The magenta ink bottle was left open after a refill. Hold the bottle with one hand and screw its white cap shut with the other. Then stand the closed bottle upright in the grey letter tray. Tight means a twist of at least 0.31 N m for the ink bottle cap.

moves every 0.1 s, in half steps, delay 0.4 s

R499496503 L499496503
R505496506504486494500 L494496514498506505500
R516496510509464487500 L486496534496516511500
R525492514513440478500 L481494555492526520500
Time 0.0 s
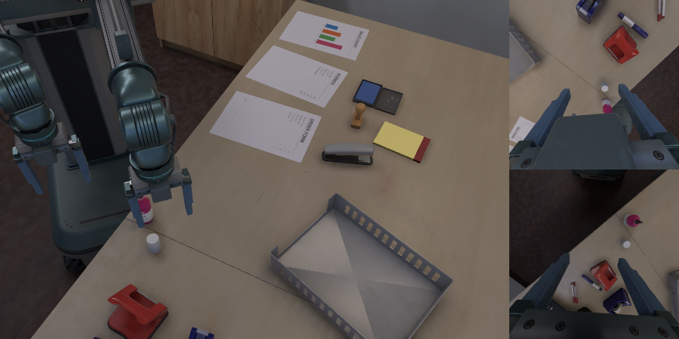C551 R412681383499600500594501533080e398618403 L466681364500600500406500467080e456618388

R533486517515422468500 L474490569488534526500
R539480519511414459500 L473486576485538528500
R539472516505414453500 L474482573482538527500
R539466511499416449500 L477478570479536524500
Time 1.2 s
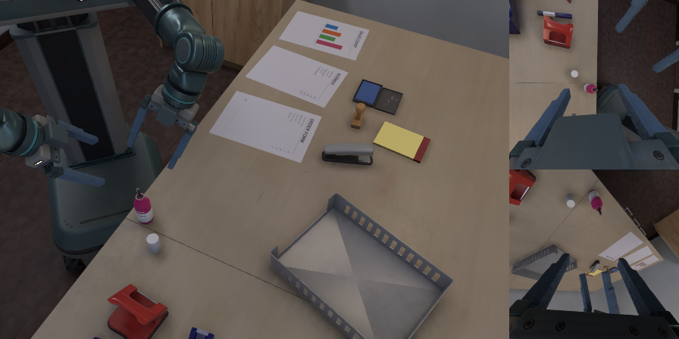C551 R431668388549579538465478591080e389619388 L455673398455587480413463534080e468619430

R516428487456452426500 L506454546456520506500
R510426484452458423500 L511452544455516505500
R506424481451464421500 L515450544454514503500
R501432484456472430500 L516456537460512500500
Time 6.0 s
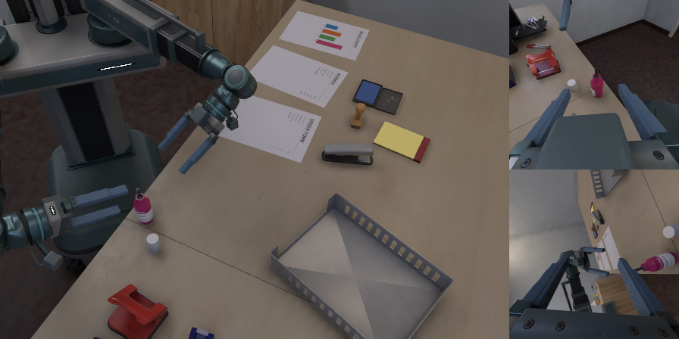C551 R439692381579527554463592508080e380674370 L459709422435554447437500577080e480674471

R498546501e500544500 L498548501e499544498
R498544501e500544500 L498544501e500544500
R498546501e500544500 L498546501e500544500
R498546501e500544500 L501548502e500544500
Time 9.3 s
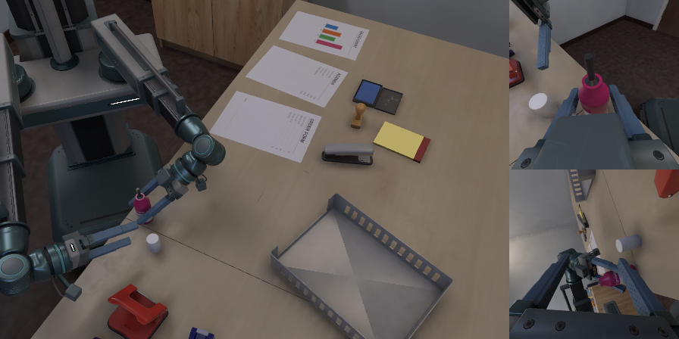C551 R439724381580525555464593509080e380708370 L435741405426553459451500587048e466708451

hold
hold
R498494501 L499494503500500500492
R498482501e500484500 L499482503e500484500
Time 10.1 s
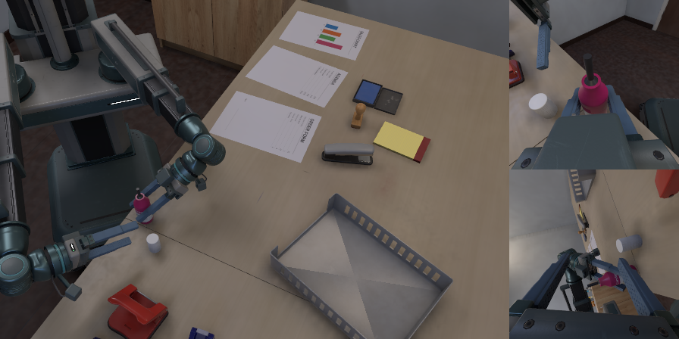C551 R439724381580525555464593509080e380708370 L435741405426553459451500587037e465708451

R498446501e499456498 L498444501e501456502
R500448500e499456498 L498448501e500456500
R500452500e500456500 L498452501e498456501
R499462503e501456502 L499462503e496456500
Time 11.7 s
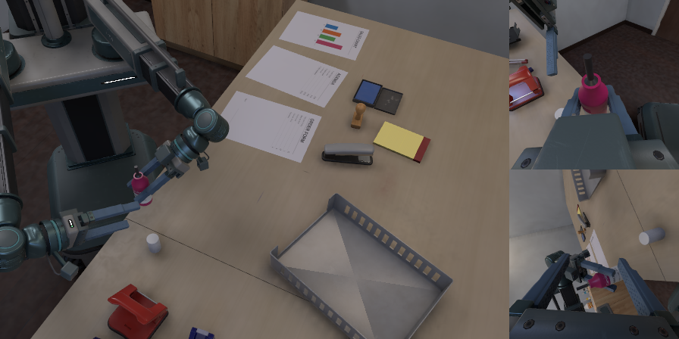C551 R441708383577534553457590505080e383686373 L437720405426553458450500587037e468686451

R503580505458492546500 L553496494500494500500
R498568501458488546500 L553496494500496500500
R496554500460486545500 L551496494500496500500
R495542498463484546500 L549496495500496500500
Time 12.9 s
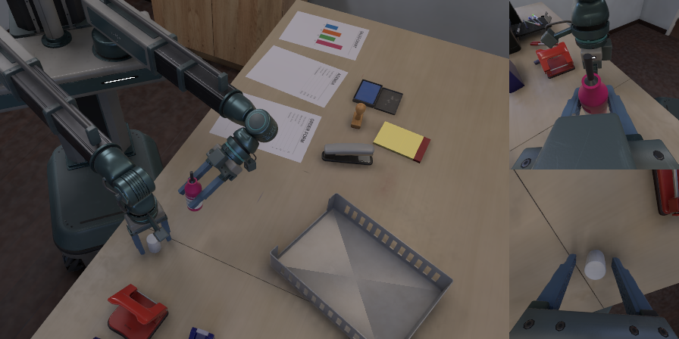C551 R447749387501600500415501447058e428686405 L469719401430552451442500582037e493686449

hold
hold
hold
R497496499
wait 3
R497496499500500500492
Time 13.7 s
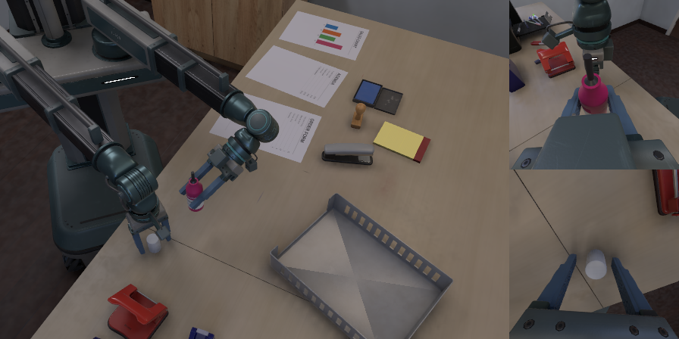C551 R447749387501600500415500447058e429686405 L469719401430552451442500582037e494686449

R496496497
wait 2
R498496501500500500492
hold
R498496501500500500492
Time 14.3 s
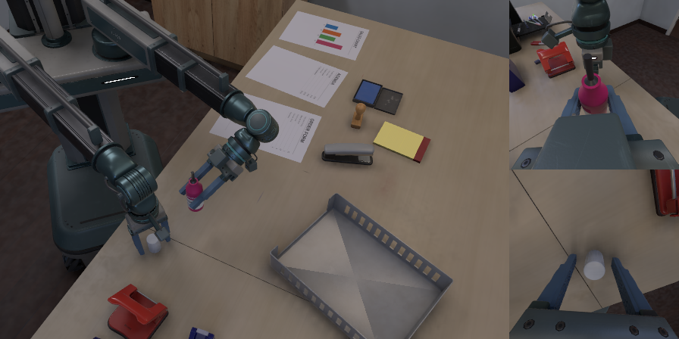C551 R446749387500600500415500447058e429686405 L469719401430552451442500582037e494686449

hold
R498496501500500500492
hold
R498496501500500500492
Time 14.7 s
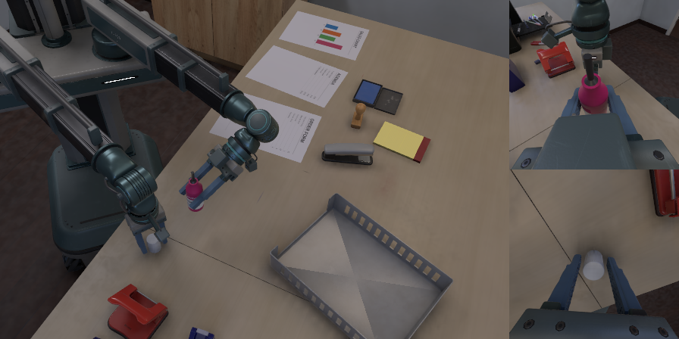C551 R446749387500600500415500447042e429686405 L469719401430552451442500582037e494686449

hold
R498496501500500500492
hold
hold
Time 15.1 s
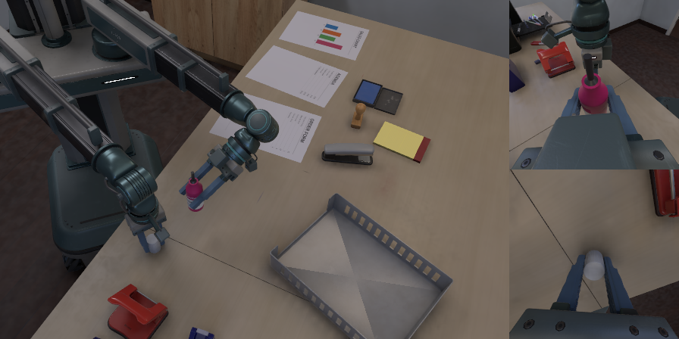C551 R446749387500600500415500447029e429686405 L469719401430552451442500582037e494686449

R498492501 L498492501
R498478501e500482500 L498478501e500482500
R498460501e500466500 L498462501e500466500
R499450503e500456500 L496450502e500456500
R499450503e500454500 L496452502e498454501
R498462501e500464500 L498462501e500464500
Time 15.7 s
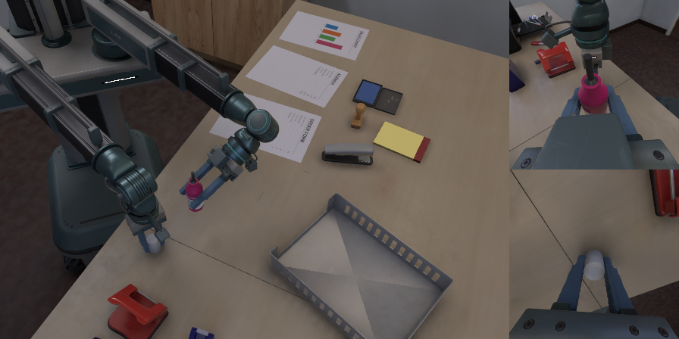C551 R446749387500600500415500447028e429686404 L469719401430552451442500582037e494686449

R498478501e500482500 L498478501e500482500
hold
R498498501
hold
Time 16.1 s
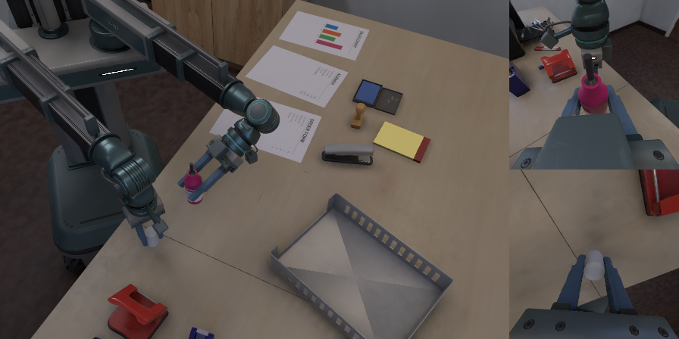C551 R446740387500600500415500447028e429677405 L469710401431553451442500582037e494677449

hold
R512496510504500491500 L512520510506498490500
R529494521512500483500 L528544520514498479500
R542490530517500476500 L542560530522498469500
R554484536520500472500 L554570536526498462500
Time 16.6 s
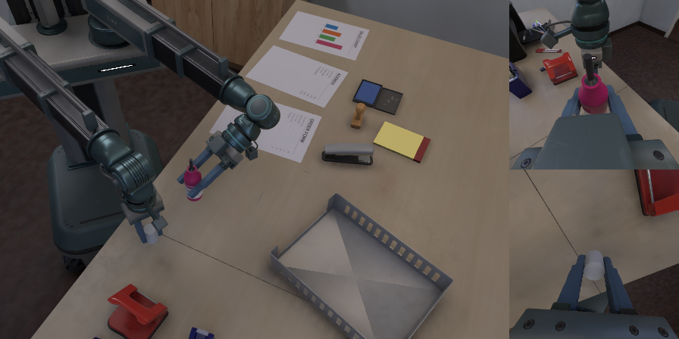C551 R446738387500600500415500447028e429675405 L469708401431553451442500582037e494675449

R558478540522500469500 L562568543528498459500
R560474544522500469500 L565562550529500461500
R563468544522502469500 L570554554529500461500
R565462545522502469500 L575546556528500459500
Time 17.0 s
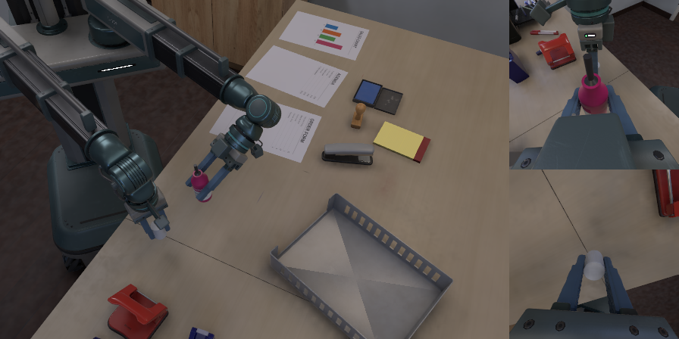C551 R451737390508599506416510447028e428675404 L473715404437563454441500581037e494675449

R566456547522502469500 L576536558528502459500
R570450550525502469500 L574526557528504461500
R574444552525502469500 L552512541520502472500
R573440551525502469500 L527502522511500486500
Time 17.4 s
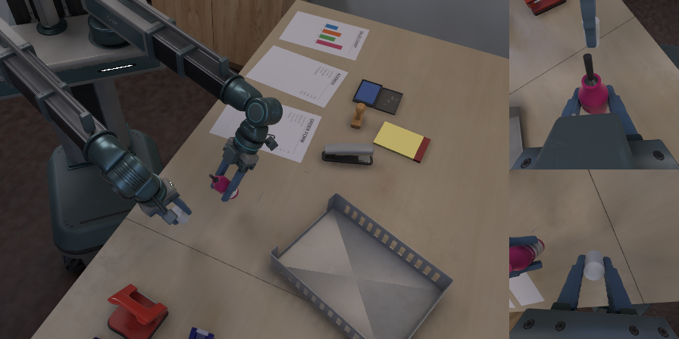C551 R466733400533592523422540452028e428675403 L490731415462589473441500580037e494675449

R559444542520502474500 L509498509505500493500
R541456528515502481500
R522474516508502489500
hold
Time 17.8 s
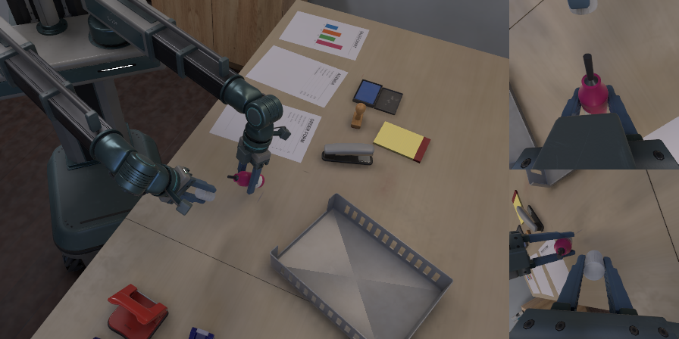C551 R482723410552576538433564463028e431675404 L505737426487599491442500581037e494675449

hold
hold
R489500501498500501500 L493496499497500504500
R484506504497500504500 L488494495496500504500
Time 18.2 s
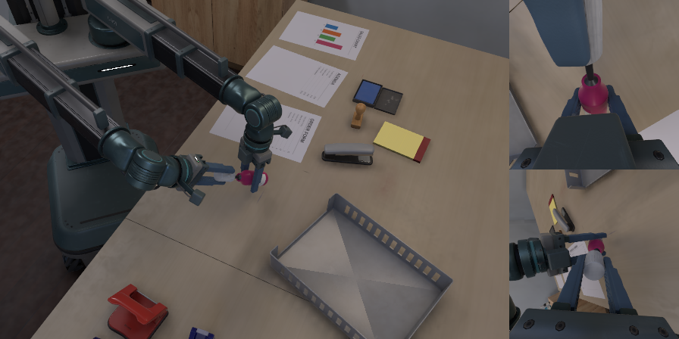C551 R492715417563563545443577472028e434675406 L506737427490599493442500581037e494675449

R492510506494498505500 L484492490495500507500
R505512509492496506500 L481492489495500507500
R508512507492496506500 L484492490495500507500
R504508504493498504500 L485492492496500506500
R502502504496500502500
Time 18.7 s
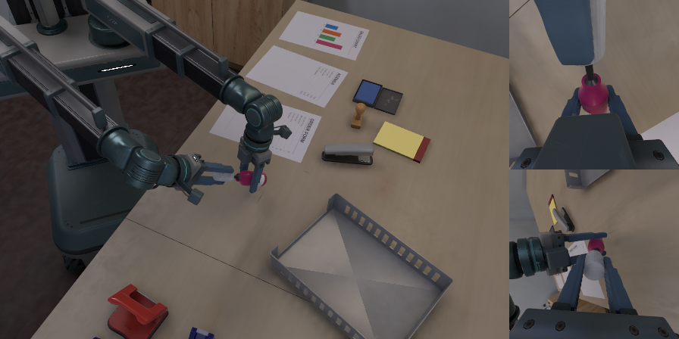C551 R490715417563564544442576471028e433675407 L505737426488599491442500581037e494675449

hold
hold
hold
R498498501498500501500 L496496500498500501500
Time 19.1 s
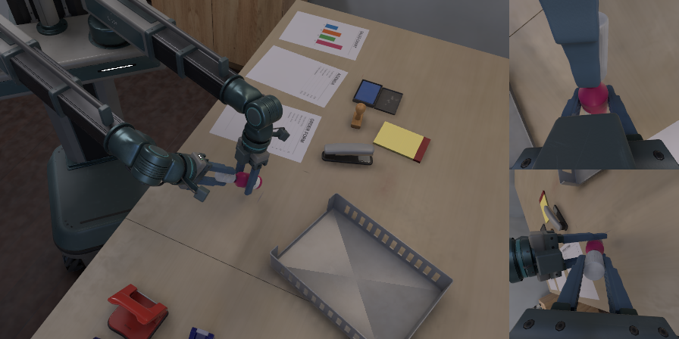C551 R492718418559569542440572466028e437675409 L502736424482598488442500581037e494675449

R497500499 L493494499
R497500499498498501500 L492494497498500501500
R498500501498498501500 L494494496498500501500
R499500503498500501500 L495494498498500501500
R499500503498500501500 L495494498498500501500
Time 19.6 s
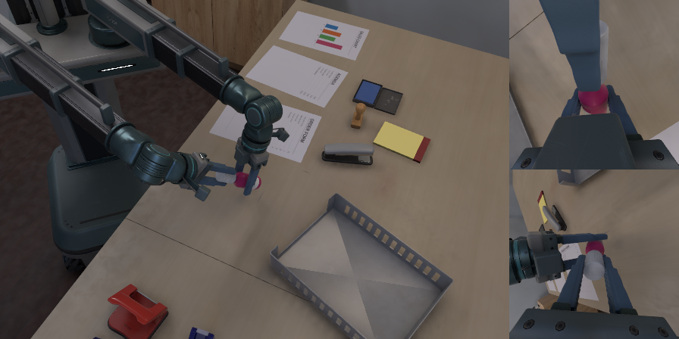C551 R492719418558570541439571465028e437675409 L501736424482598487442500581037e494675449

R498500501498500501500 L495494498499500503500
R500502500498500501500 L495496498499500503500
R501502502498498501500 L495496498
R499500503498498501500 L493494499498500501500
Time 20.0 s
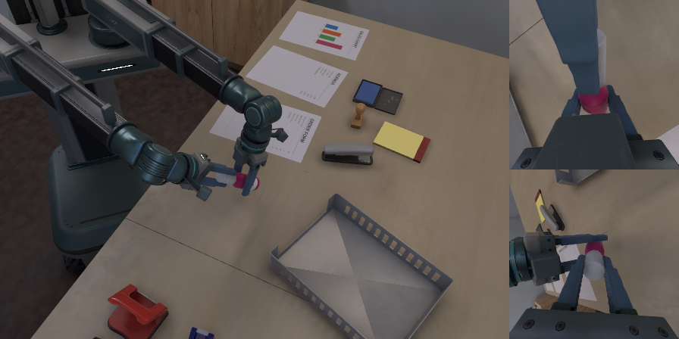C551 R492720418557571541439570464028e438675410 L500736423481597486442500581037e494675449

R499498503498500501500
L496494500
R498498501
hold
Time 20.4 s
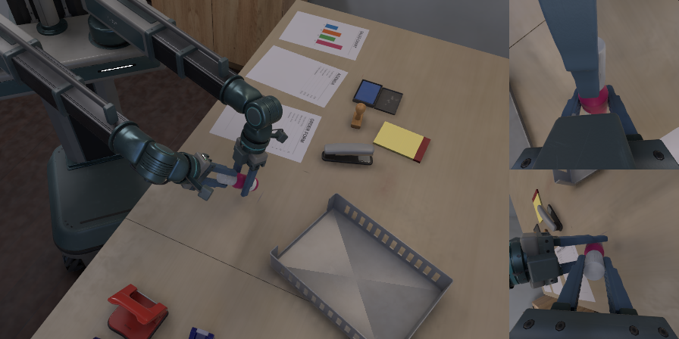C551 R493721418556572540438569463028e439675410 L500736423479597485442500581037e494675449

hold
R499498503514520511500
R499498503531542522500
R499498503546560533500
R499498503556572539500
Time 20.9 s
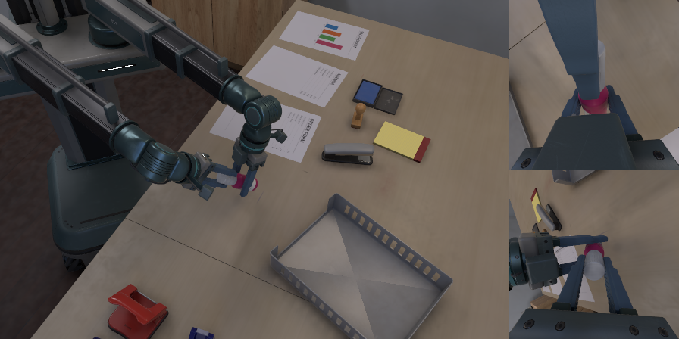C551 R492721418556573540438568462028e439675410 L499736422479597485442500581037e494675449

R499496503560578544500
R499496503562580543500
R501496502562578543500
R501496502562578543500
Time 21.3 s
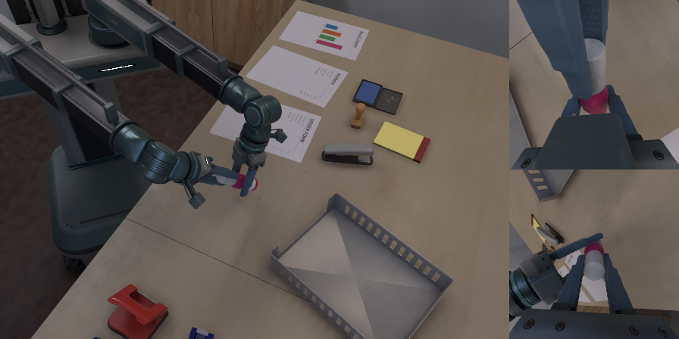C551 R492721418556573539420560504028e439675410 L499736422479597485442500581037e493675449

R499496503562580543500
R498496501559580542500
R498496501562578543500
R498496501562578543500
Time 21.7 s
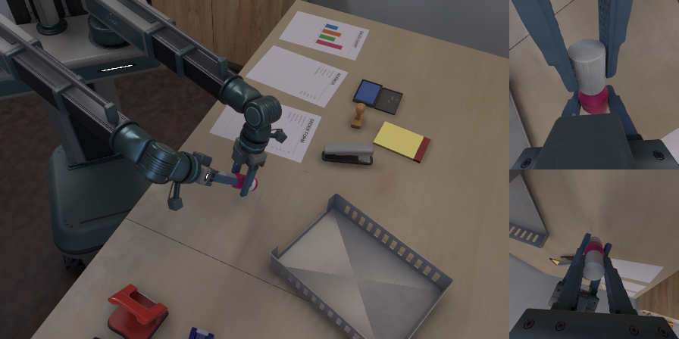C551 R493721418556573540429516569028e439675410 L499736422479597485442500581037e493675449

R500496500559580542500
R499496503559580542500 L498494501498500501500
R498496501561578541500
R498496501561578541500
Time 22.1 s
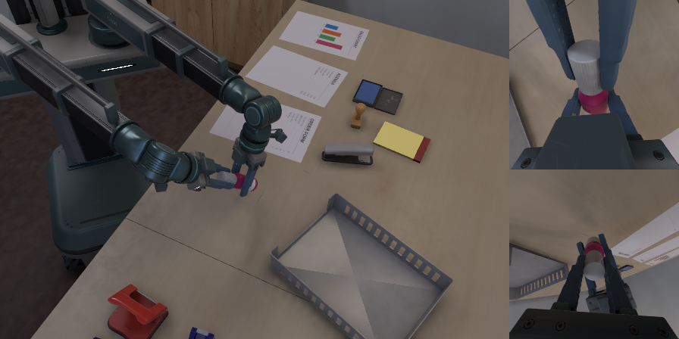C551 R492721418555573540483463591028e439675410 L499736422479597485442500581037e493675449

R498496501562580543500
R498496501561578541500
R498496501559578542500
R498496501559578542500 L498496501
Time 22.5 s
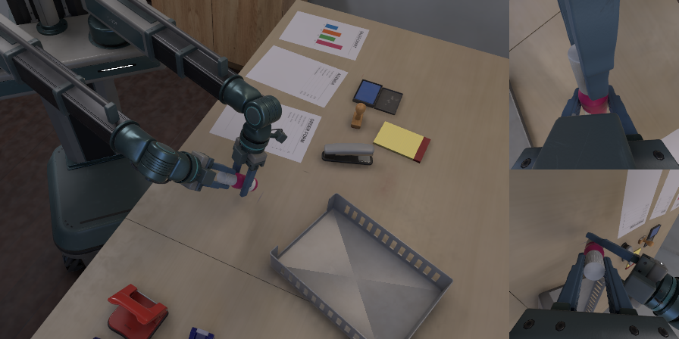C551 R493721418555573540547433557028e439675410 L499736422479597485442500581037e494675449

R498496501561580541500
R498496501559578542500
R498496501552568536500
R498496501544556529500
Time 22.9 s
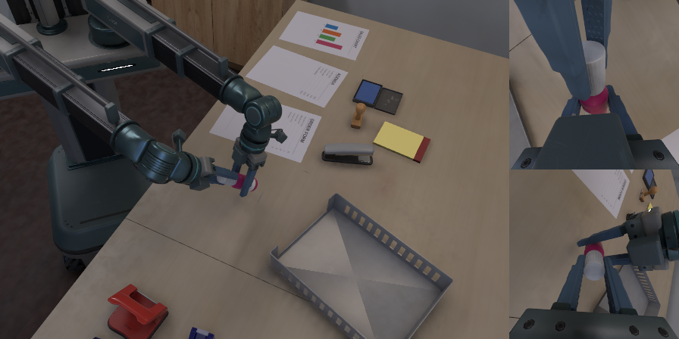C551 R493721418555573540582445487028e439675410 L499736422479596485442500581037e494675449

R497496499534544523500
R497496499526534516500
R497496499515520508500
hold
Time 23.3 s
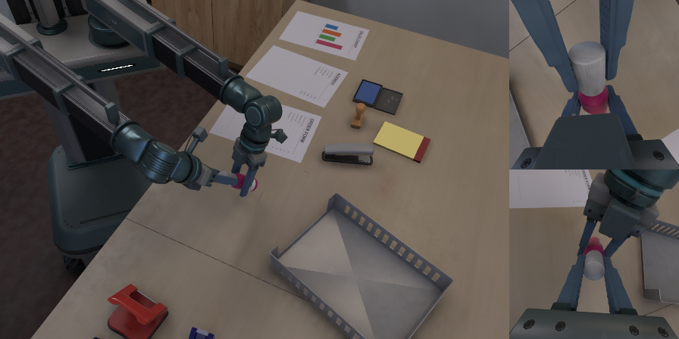C551 R493721419555573540570485430028e439675410 L499736422478596485442500582037e494675449

R498496501503504501500
R498496501500500500500 L498496501500500500500
hold
hold
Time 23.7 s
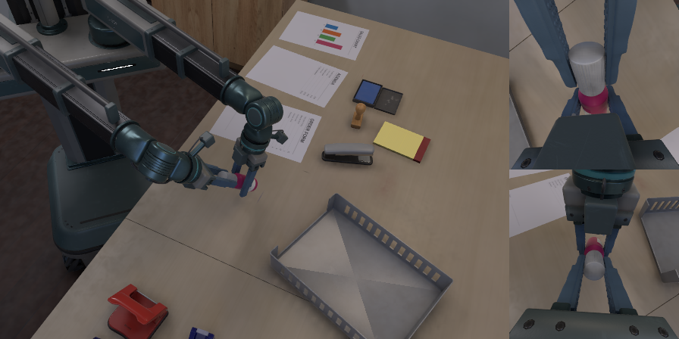C551 R493721418555573539556502417028e439675410 L499736422477596486443499582037e494675449

hold
hold
R498496501506508504500
R498496501510514506500
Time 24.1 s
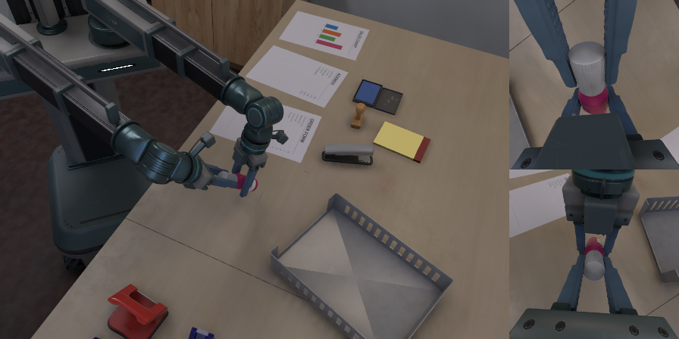C551 R493721418555573540556503417028e439675410 L499736422477596486443499582037e494675448

R498496501511516508500
R498496501511514508500 L498496501496496497500
R498496501507512505500
L498496501496494497500
R498496501504504503500
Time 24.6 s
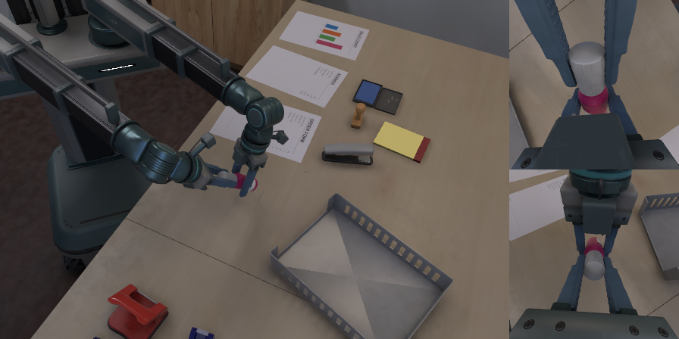C551 R493721418555573539552506415028e439675410 L499736422477596487444498583037e495675448

hold
hold
R498496501499502498518
hold
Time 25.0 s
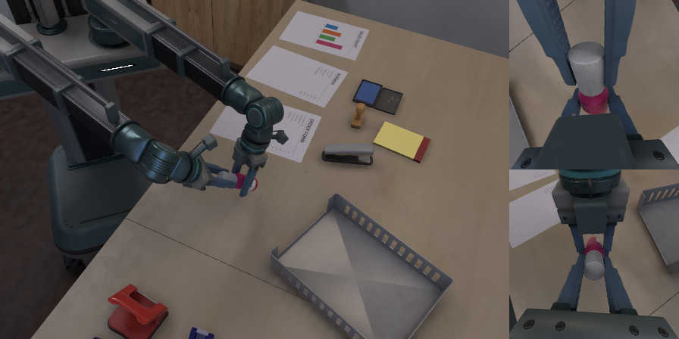C551 R493721418556573539547511412028e439675411 L499736422477596486444498583038e495675448

hold
hold
L498496501499498498500
R497496499
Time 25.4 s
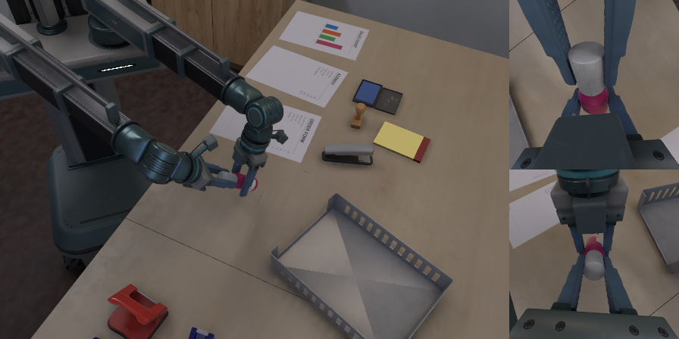C551 R493721418555573539547511413028e439675410 L499736422477596486443499582037e494675449

R496492500502500499524
R485476492508500489500 L498496501500502500500
R471454483516500478500 L498494496501500502500
R458432474522500469500 L495488476496488509500
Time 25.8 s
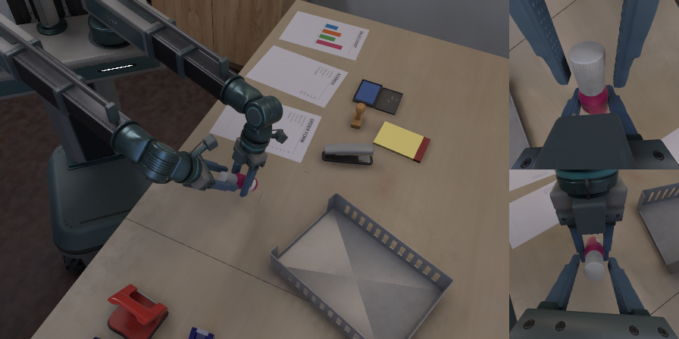C551 R493721418556573539547512412046e439675410 L499736422478596485442500581037e494675449

R453414470526500462500 L493482450488474515500
R454406472528500461500 L501472421480460522500
R461404475528500461500 L510462401472452525500
R467402479526500462500 L526454393468448525500
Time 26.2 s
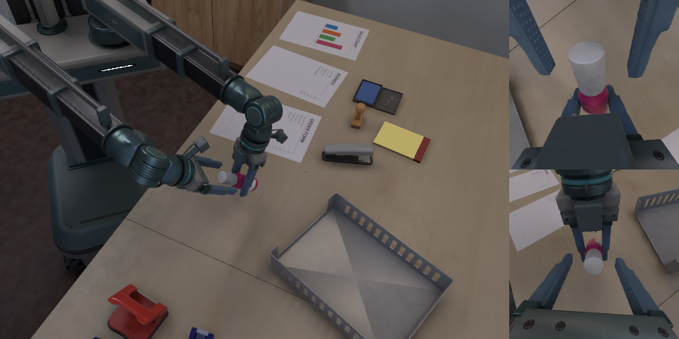C551 R490717416561566544548513413070e434675407 L499735422478596485442499582037e494675449

R474406484525500465500 L542450392466448522500
R482430491519498475500 L558446397464450518500
R491458496511498486500 L571442401464450514500
R497480499504500494500 L581440412465452511500
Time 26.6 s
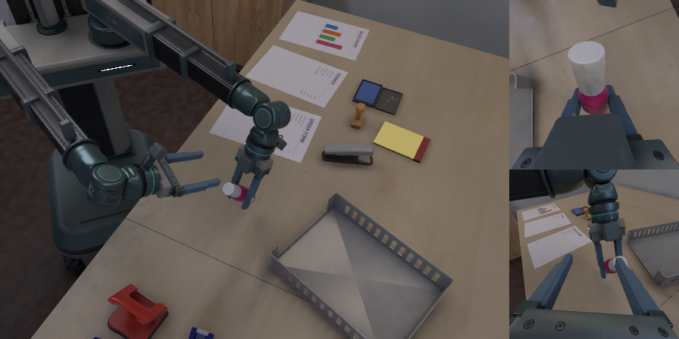C551 R481698410576537554552516416070e418675396 L500731406470589465422499563037e499675445

L591438423465454506500
L602444440470452502500
L610456456478452500500
L622472474487448497500
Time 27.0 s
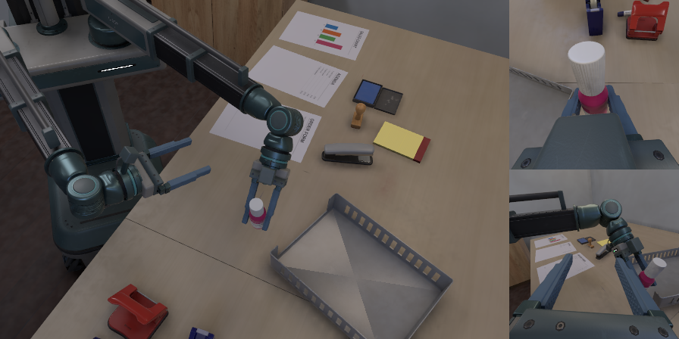C551 R477685407580515558555518419070e412675392 L512720383478572434405499530037e506675441

L626488492496448497500
L603494504499456498500
L574494510501468497500
L538494508501482497500
